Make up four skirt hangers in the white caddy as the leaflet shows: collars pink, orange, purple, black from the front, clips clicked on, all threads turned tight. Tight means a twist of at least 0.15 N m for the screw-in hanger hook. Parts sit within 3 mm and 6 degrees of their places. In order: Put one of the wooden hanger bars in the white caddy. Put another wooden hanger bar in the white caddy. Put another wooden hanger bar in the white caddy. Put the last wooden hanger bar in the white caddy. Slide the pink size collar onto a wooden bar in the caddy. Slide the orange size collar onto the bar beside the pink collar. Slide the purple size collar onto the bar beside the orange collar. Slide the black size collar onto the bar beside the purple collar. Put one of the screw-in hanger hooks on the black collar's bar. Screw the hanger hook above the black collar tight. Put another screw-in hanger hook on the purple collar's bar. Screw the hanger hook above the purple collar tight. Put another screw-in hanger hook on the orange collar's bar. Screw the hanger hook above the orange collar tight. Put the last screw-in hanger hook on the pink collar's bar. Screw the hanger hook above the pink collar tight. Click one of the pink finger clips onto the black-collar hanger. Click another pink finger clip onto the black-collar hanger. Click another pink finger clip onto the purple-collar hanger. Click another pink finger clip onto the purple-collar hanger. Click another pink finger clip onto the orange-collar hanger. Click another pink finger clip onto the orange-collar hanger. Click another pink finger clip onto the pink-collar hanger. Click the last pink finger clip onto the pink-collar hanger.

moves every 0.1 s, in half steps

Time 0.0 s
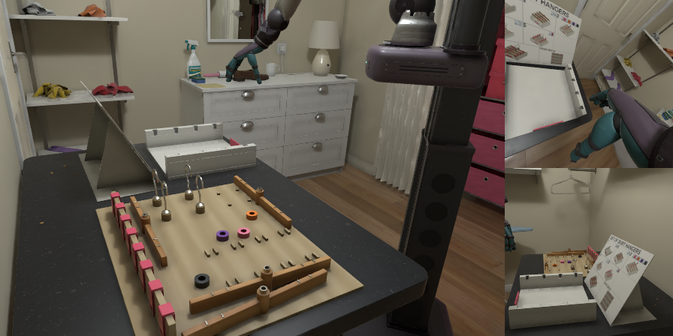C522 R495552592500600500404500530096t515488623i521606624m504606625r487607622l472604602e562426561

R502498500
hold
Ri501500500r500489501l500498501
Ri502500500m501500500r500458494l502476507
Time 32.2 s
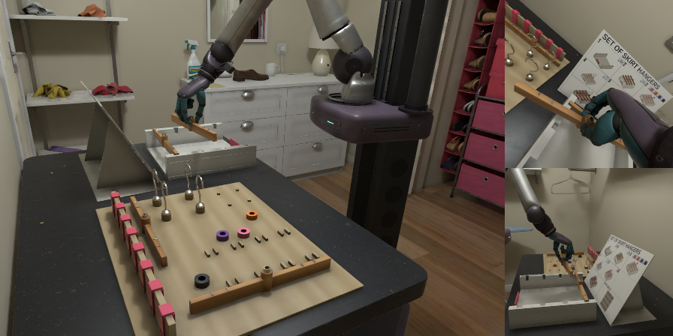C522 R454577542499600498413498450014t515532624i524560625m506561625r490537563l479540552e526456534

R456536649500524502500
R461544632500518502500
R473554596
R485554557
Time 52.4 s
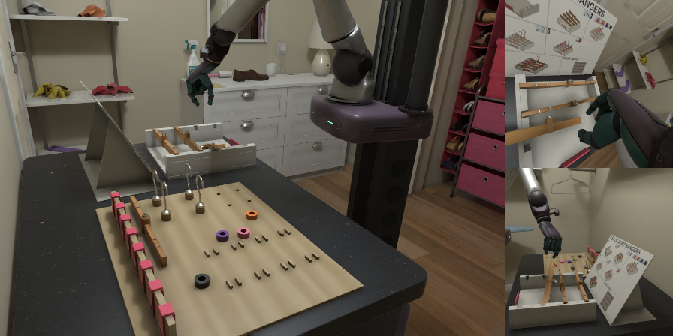C522 R461566558520598506408517537018t515523624i516568625m506543574r490540565l479539559e529458500

R488524469503554488500t500499500i500503500m500500501r500500501l500500501
R491544472501562484500t500499500
R491562480499572482500i499504501
R493578486497578480500e424646434
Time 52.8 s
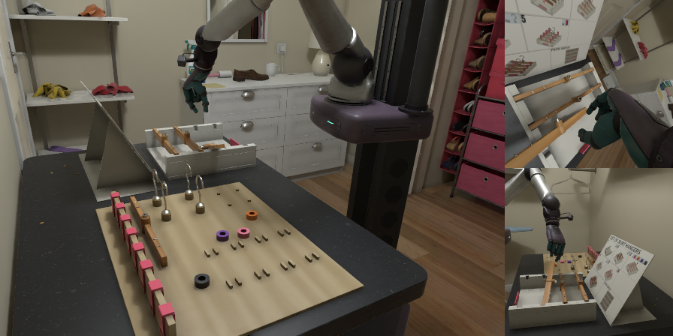C522 R459572553530596499428523565019t515523624i516571625m506543575r490540566l478539560e521476481

R496588494495580480500
R498592500495570482500
R500588502495554486500
R502570502496534492500
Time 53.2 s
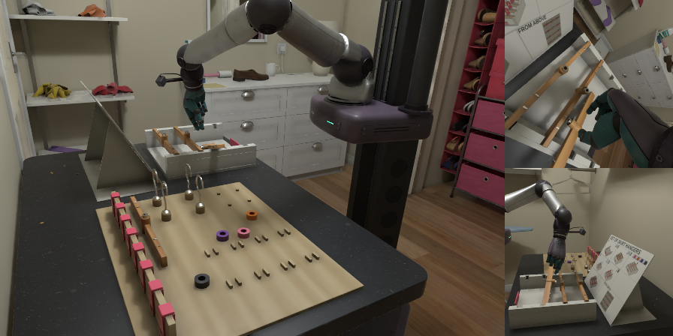C522 R459587551536592483463531588020t515522624i515572626m506543575r490540566l478539560e509497477

R502540502
hold
hold
hold
hold
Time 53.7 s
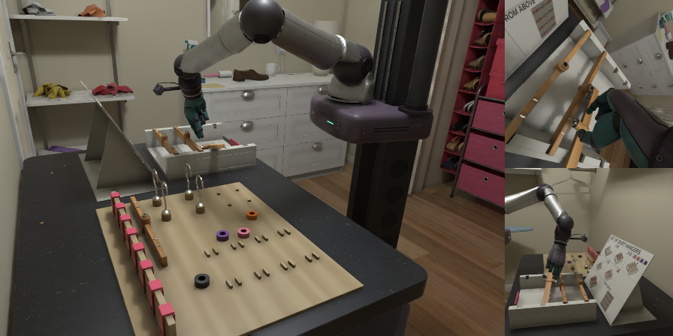C522 R459592551536591479470532590020t515522624i515572626m506543575r490540566l478539560e507500478

hold
R500500502
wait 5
R508512500
R514526495
R518538493
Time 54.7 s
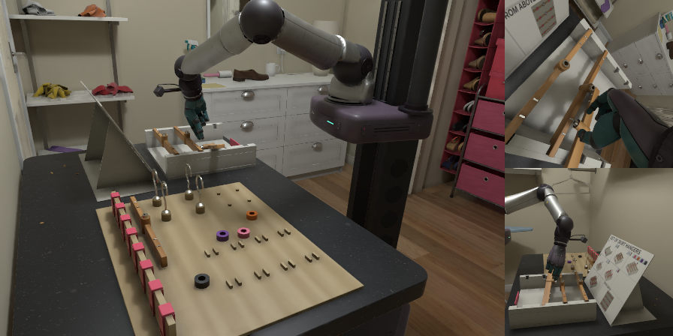C522 R459594551536591479470532590020t515522624i515572626m506543575r490540566l478539560e506501478

R518538491
R518536493
R516530493
R510520497e500516492
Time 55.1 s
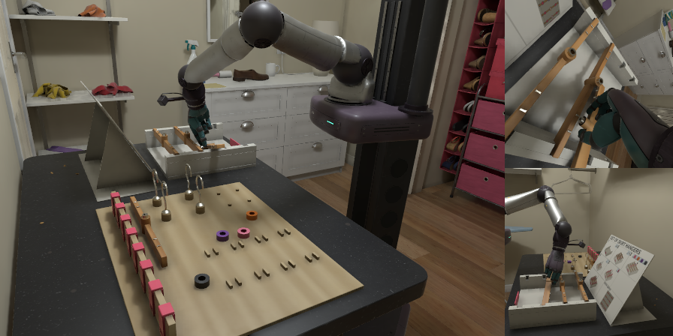C522 R462600549536591479470532590020t515522624i515571626m506543575r490540566l478539560e506503477

hold
hold
hold
hold
Rt500512500i501487500
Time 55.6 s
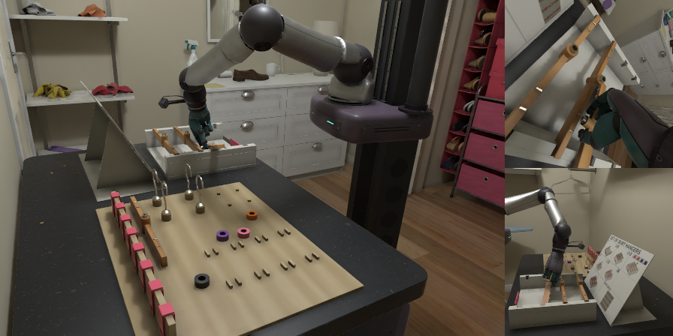C522 R463601549536591479470532590020t515522624i515571626m506543575r490540566l478539560e506504476

hold
Rt500507500i500495499
Rt500504499i500495498m500500499r500500499l501500499
Rt501508497i501490496m500500497r500500497l501500497
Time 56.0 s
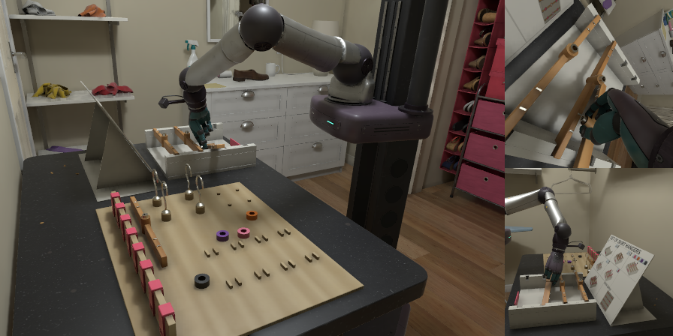C522 R463601549536591479470532590009t515530625i515564626m506543575r490540566l479539560e506504476

Rt501510496i502487496
Rt501510497m500500497r500500497l501500497
Rt501511497m500500497r500500497l500500497
Rm500500497r500500497
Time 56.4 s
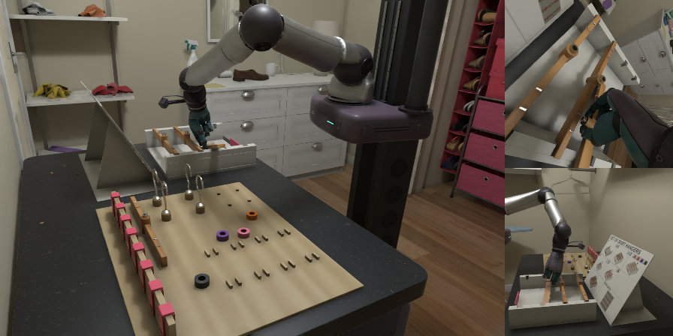C522 R463601549536591479470532590008t515530624i516562625m506544571r490540562l479539556e506504476

Rm500500497r500500497l500500498
Rm500500497r500500497l500501498
hold
R502496500m500500497r500501497l500501498
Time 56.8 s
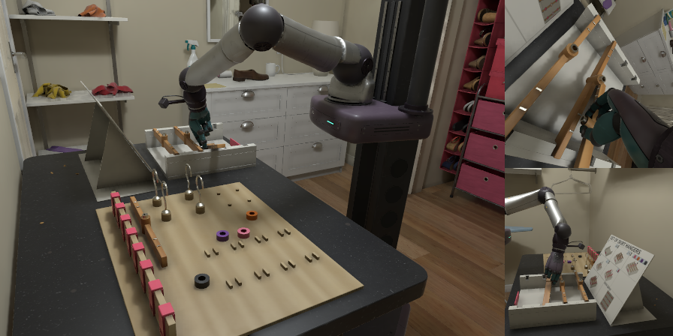C522 R463601549536591479470532590008t515530624i516562625m507544567r491540559l479540553e506504476

R502484500
R502468500m500500497l500501498
R502454502r499501499
R500450502
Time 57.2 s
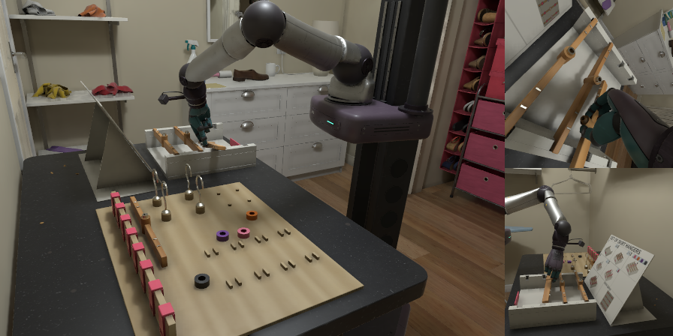C522 R463597549536591479470532590007t515530624i516562625m507544564r490541557l478541551e508502476

R500450502i501490497m500501499r499502499
R500452500
R502466502
hold
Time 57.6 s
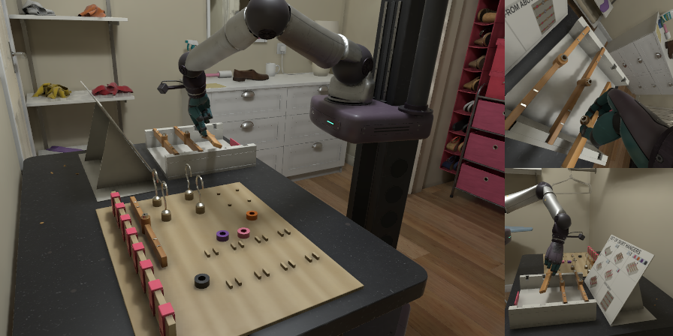C522 R462590549535591479470532590008t515530624i515561625m507545563r490543556l478541551e510497476

R502494502500500498500
hold
hold
hold
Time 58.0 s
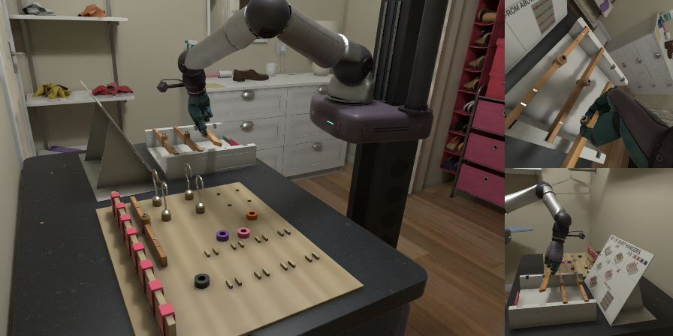C522 R463589549536591479471532590008t515530624i515561625m507545563r490543556l478541551e510497476

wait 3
R502482502500500502500
R502466506498498506500
R505456514497498520500e522458501
R507460526496496534500
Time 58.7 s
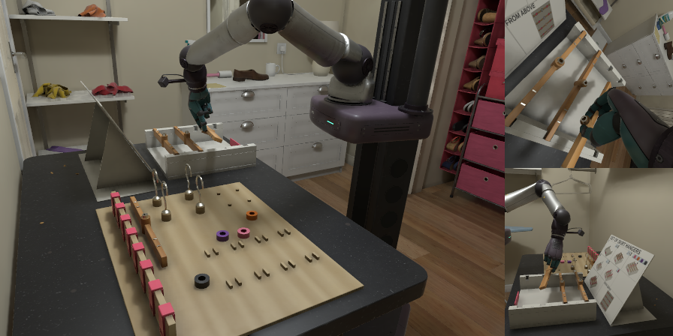C522 R462585550533592479469532589008t515530624i515561625m507545563r490543556l478541551e511493476

R512472537493494550500
R515482547489492563500
R517490547489492563500
R516494543489494557500e536368652
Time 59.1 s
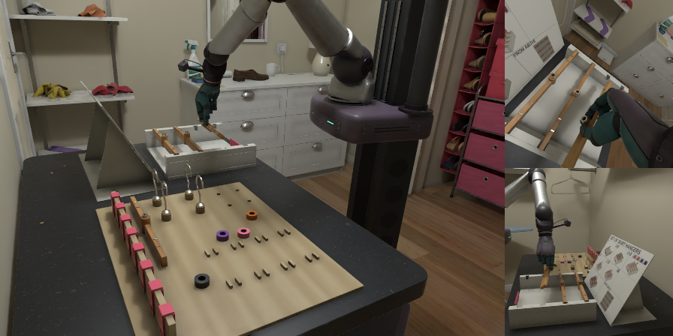C522 R463582556503596474455525586008t515531624i515561625m507545563r490543556l478541551e517475487

R514496533492496544500
R511496527494498534500
R511500523492498530500
R511502523490496535500
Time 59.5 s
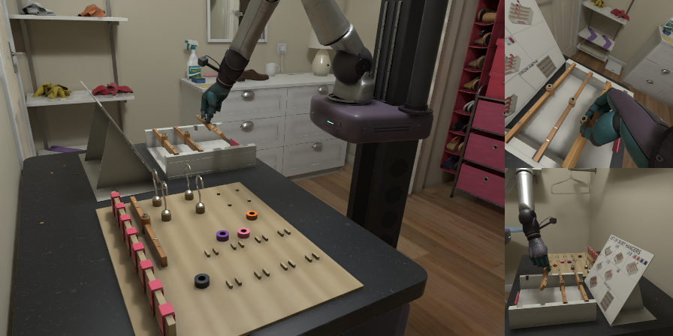C522 R464581560482593468449519584008t515531624i515561625m507545563r490543556l478541551e521461509

R510506534486494547500
R509506548483492561500
R509506560480494567500
R511510563478494567500
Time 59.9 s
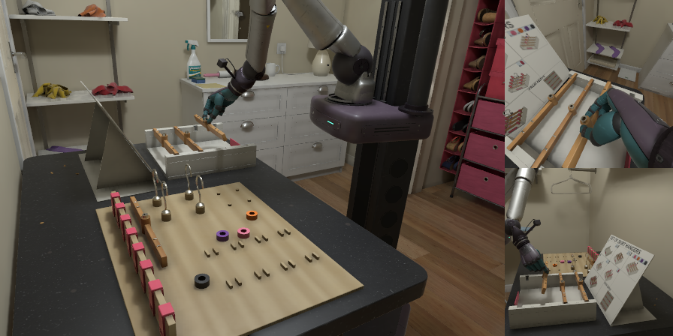C522 R464583566457580458441510580008t515531624i515561625m507545563r490543556l478541551e509471514

R511518553481494553500
R510530540486496537500
R505528522491498521500
hold
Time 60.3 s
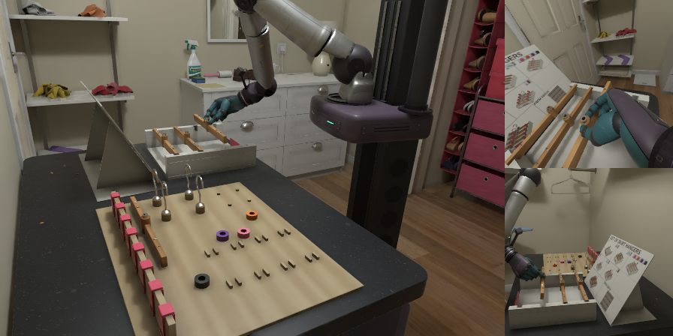C522 R465586574441564450438503578008t515531624i515561625m507545563r490543556l478541551e499485530

R502506502
hold
hold
hold
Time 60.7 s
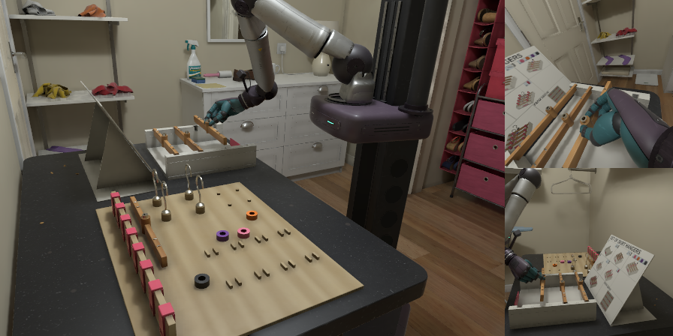C522 R465587574440562450437502578008t515531624i515561625m507545563r490543556l478541551e498486531

hold
hold
R502498498
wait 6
R502504500496500506500
R502508502493500510500
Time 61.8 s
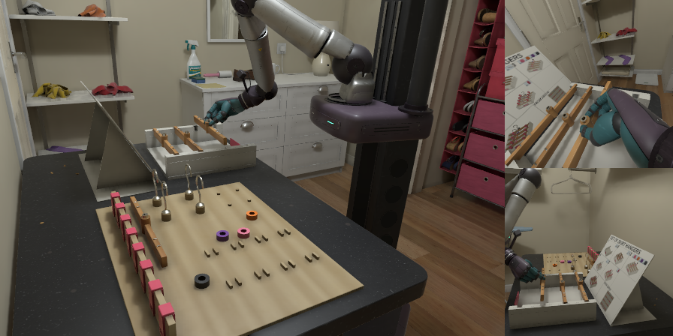C522 R465587573439562450437502578008t515531624i515561625m507545563r490543556l478541551e498486531

R502512504489500513500
R502512504489500513500
R502512502493500510500
R502514500
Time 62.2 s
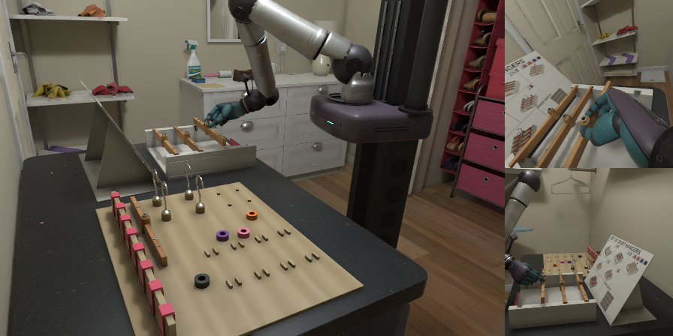C522 R465589574435554446437503578008t515531624i515561625m507545563r490543556l478541551e496491537

R502512500
R502510500t500512497i501491498
R504508498
R504506496
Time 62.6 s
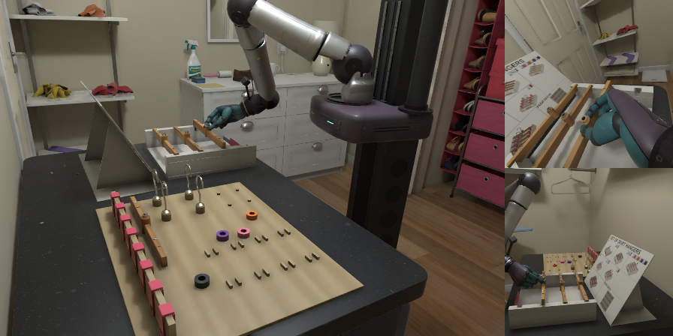C522 R465591574435553446437502578007t514531624i515562625m507545563r490543556l478541551e495493538

R506504494
Rt502510497i502489497
R504504498
R502506500
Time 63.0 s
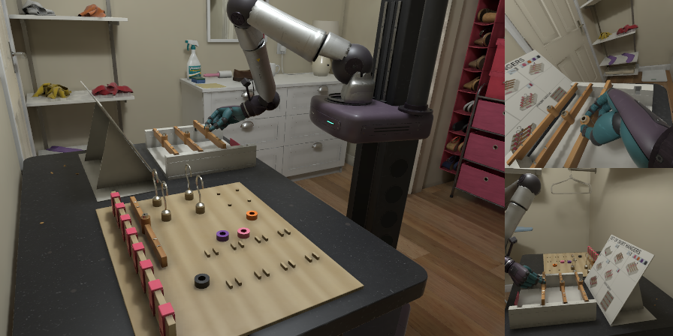C522 R465592573435553446437502578007t514532624i516562626m507545563r490543556l478541551e495494538

R500512502
R500514502
R500514502
R502512502
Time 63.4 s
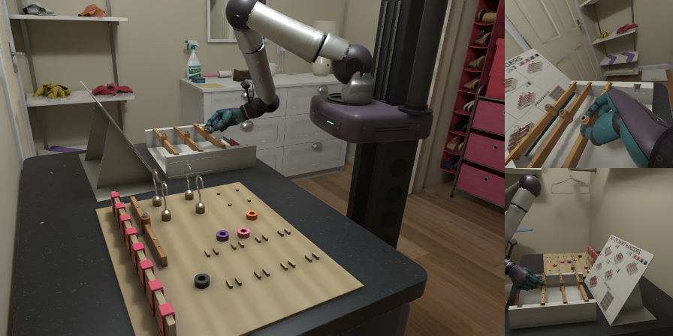C522 R465594573435553446437502578007t515532624i516562626m507545563r490543556l478541551e494496539

R502508500
R502504500
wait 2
Rt500505499i500495499
Rt499500500i499500500
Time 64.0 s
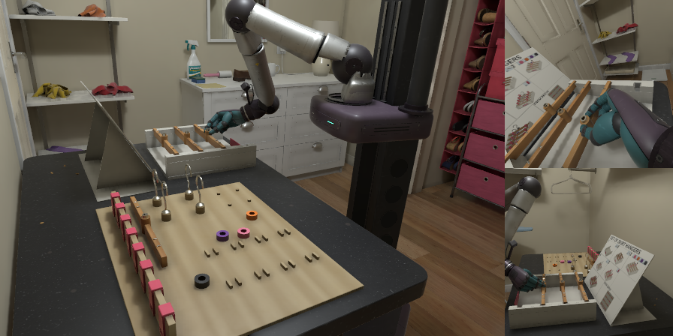C522 R465595574435553446437502578008t515531624i515563626m507545563r490543556l478541551e494497540

Rt500498500i500502500
Rt500496500i500504500
Rt500492500i500508500m500500502r500499502l500499501
Rt500492500m500499505r501497503l501497503
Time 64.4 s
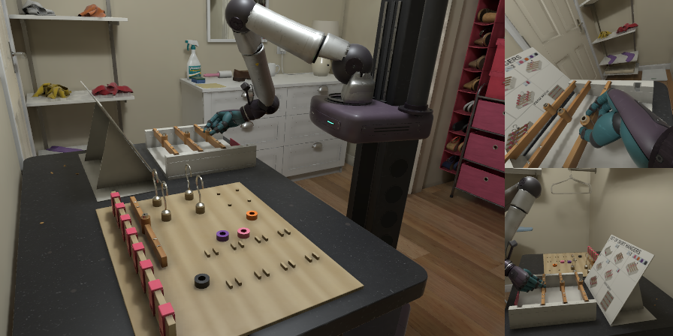C522 R465596574435553446437502578017t515525624i515569626m507545564r490542557l478541551e494497540

Rt500495500m500500506r500498506l501498505
Rm500500506r500499504
Rt500501500i500500499m500500506
Rm500499504r500500502l500501503
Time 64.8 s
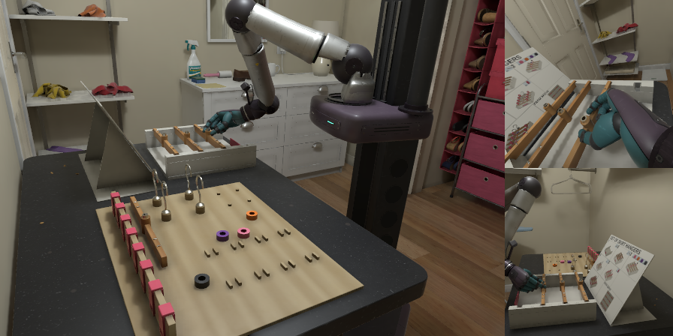C522 R465596574435553446437502578020t515522624i515571625m507544572r490540562l479539556e494497540

R502484500m499500503r500500502
R502458500r500500502l500500503
R502434500r500500502
R502422500r500500502e528432470
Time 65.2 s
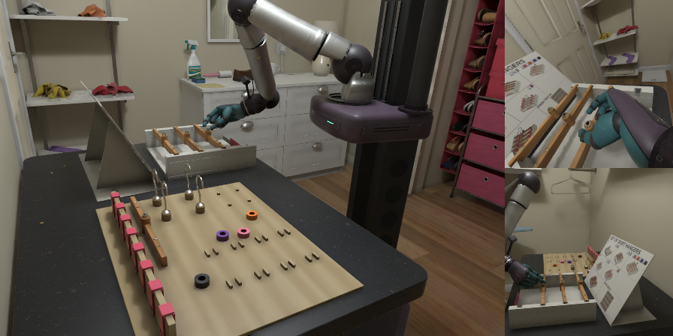C522 R465589574435553446437502578020t515523624i515571625m506544574r490540564l478539559e496492538

R502434500r500500502
R502460500
hold
hold
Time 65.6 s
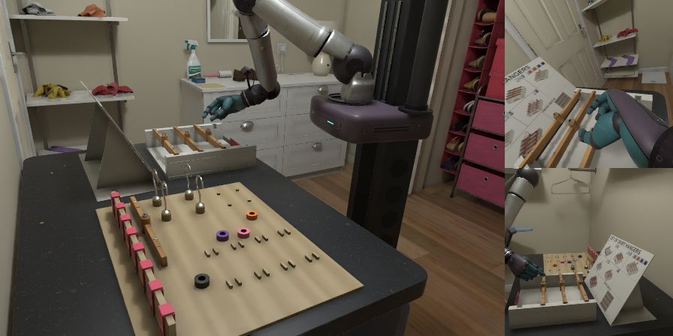C522 R465582574435553446437502578020t515523624i515571625m506544574r490540566l478539559e499485535

R502498500
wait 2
Rt500496501i500505501m500500504
Rt500486502i500516502m499504522
Rt500474501i504526501m499526543
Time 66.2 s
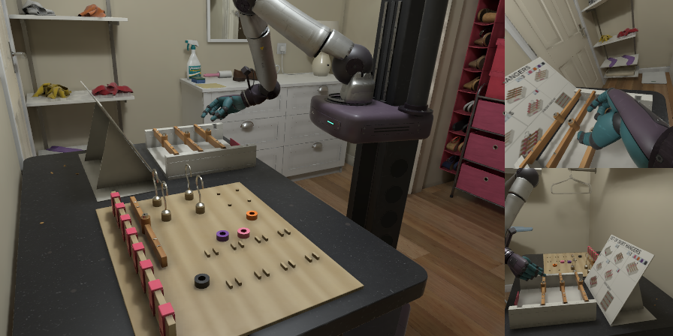C522 R465582574435553446437502578034t515514626i516583627m505544588r490540566l478539559e499485535

Rt500471498i505524499m499552545
Rt500478497i506517498m501552528
Ri505509498m501538508
Rm501518500
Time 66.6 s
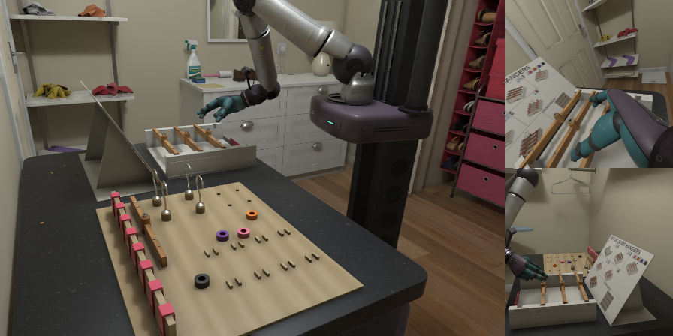C522 R465582574435553446437502578096t515488623i523604625m506601626r490540566l478539559e499485535

hold
R502496498t500505502i501494501m500494500
R499482482t500516502i500488501m500489500
R494466460502494498500t500515501i500487500m500489499
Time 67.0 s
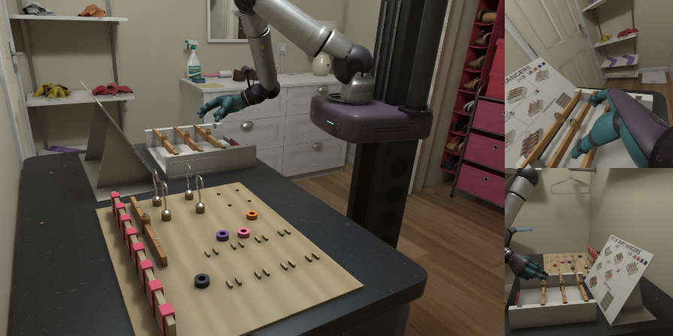C522 R465581572435553446437502578085t515496625i524596626m506597626r490540566l478539559e499484534

R484460421506478496500i500489500m501489500
R476464387511460489500i500489500m501488500
R469474363517440487500i500488500m500488500
R468484353521428485500t500501498i500489500m500488500e531466414
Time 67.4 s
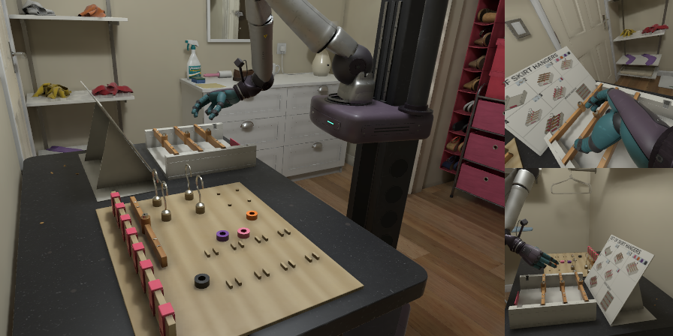C522 R461576553453561436420502561063t515504625i523581625m506583625r490540566l478539559e505475523

R468492355525420487500t500509500i500488500m500488500e526480421
R469494361527416489500t500511500i500495500m500490500e522488425
R469498369530416490500t500511500i500495500m500495500e518494433
R471498375530416494500t500510500m500497500e515500437
